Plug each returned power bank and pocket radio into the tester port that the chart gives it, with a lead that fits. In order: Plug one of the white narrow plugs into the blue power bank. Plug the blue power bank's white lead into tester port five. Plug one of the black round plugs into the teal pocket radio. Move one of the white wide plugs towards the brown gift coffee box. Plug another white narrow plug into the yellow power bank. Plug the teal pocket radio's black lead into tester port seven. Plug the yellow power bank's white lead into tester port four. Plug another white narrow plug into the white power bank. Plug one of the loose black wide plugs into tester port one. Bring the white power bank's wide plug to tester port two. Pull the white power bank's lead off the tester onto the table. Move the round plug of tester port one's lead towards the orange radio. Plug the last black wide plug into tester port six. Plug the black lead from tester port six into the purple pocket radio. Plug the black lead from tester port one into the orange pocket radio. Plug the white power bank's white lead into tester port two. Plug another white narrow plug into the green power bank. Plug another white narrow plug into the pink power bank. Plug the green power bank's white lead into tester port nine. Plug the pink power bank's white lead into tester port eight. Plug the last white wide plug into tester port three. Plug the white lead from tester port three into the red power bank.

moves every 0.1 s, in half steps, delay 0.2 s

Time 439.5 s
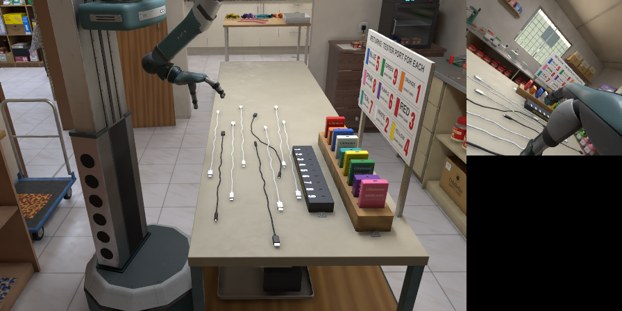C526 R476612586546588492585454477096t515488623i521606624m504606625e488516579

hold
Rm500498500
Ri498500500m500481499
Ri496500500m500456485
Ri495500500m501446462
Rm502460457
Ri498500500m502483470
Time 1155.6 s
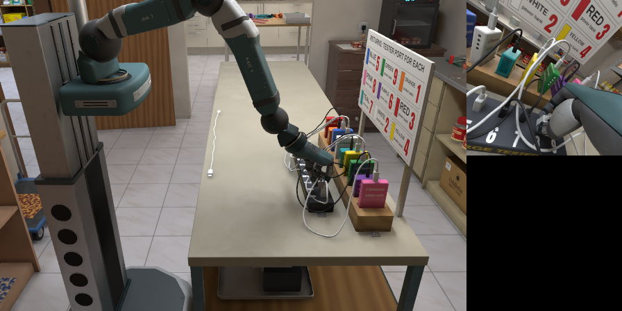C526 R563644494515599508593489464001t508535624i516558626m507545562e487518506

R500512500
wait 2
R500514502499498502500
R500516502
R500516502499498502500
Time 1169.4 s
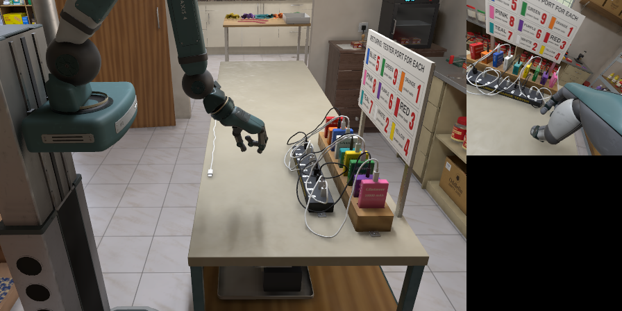C526 R512612486508595529596500473016t515525624i516569625m506543575e459477473

hold
hold
R487522524505500497500
R475546548511498495500t500505499i500496499m500500499
R469562565515498494500t500501500i499500500
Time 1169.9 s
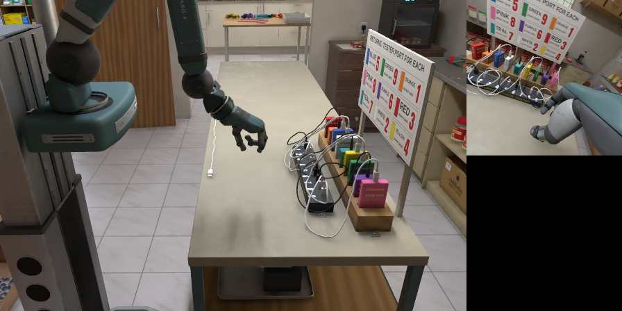C526 R511612486509595529596500473016t515525624i516569625m506543575e461478474

R463566573519496493500t500506499i500495499m500500499
R450566572519494493500t500510498i501490498m500500497
R439566569519494495500t500501500i500499500m500500501
R427564562520492497500t499495501i499504501
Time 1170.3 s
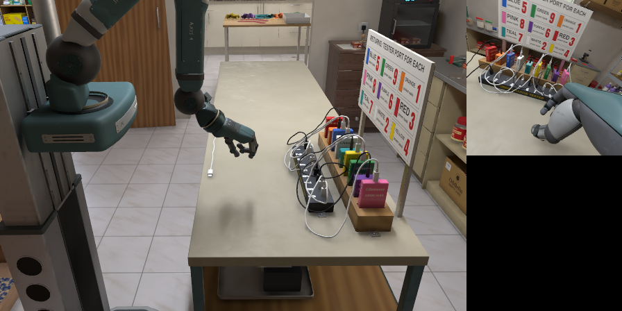C526 R504625500512591540597498476010t515529624i515565625m506543574e475494486

R420562553518492498500t500493501m500500502
R425558546516490498500
R435556539514490499500
R451550535512492499500
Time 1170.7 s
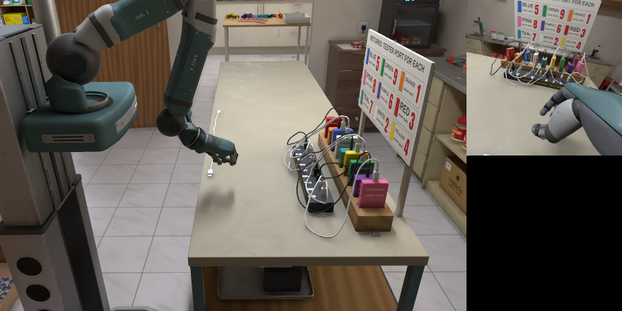C526 R489639513511584552598499481012t515527624i515567625m506543574e483516502

R468540529508492500500
R484522516
hold
hold
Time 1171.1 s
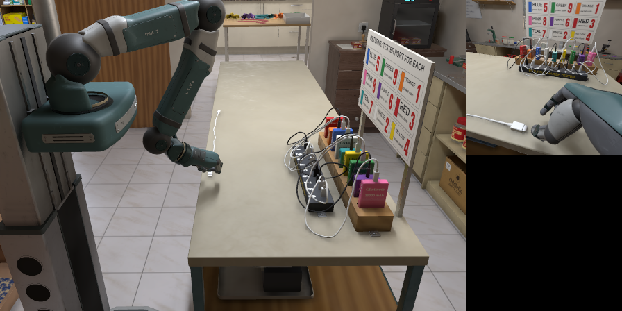C526 R479648519508580559599500487013t515527624i515567625m506543574e483531511

hold
R501508522498494500500
R502516541498488500500
R501518547496486501500
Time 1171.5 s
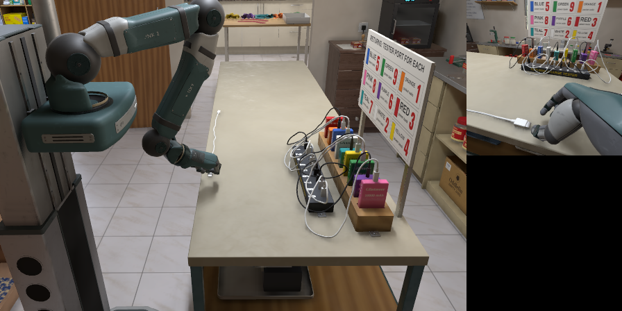C526 R479649520507580559599500488013t515527624i515567625m506543574e482531512

R502516543496486501500
R501514531498490500500
R500512518
R501512512500496500500
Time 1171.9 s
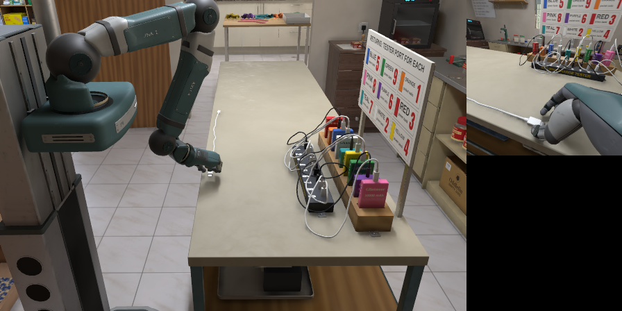C526 R480653529501582558600500498013t515527624i515567625m506543574e478531518

R500510510
hold
R499504502
hold
